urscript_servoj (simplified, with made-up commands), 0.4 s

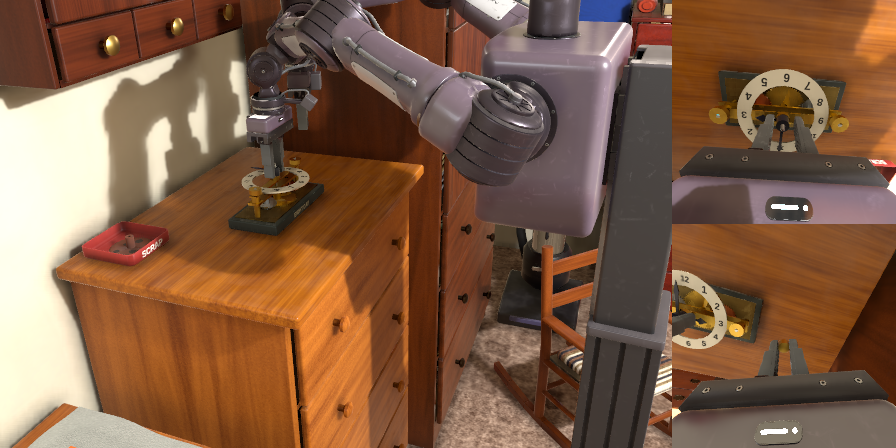R joints 121 17 -132 61 -77 41 102, 619 -211 139, 0 0 -100, 43 -90 0, 15. L joints 114 -13 -129 50 -70 46 -23, 591 -36 95, 0 0 -100, -7 100 0, 28. Torso joints 762. Base. Camera -125 1020 574, 43 -79 -43, -89 -46 -4
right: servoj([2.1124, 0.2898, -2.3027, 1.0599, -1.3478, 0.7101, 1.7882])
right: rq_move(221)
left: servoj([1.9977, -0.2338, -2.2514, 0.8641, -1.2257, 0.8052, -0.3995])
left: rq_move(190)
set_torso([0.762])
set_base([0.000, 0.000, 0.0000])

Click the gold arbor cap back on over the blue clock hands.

right: servoj([2.1128, 0.2912, -2.3022, 1.0617, -1.3475, 0.7091, 1.7888])
right: rq_move(255)
left: servoj([2.0380, -0.2412, -2.2584, 0.8547, -1.2522, 0.8489, -0.4218])
set_base([0.000, 0.000, -0.0004])
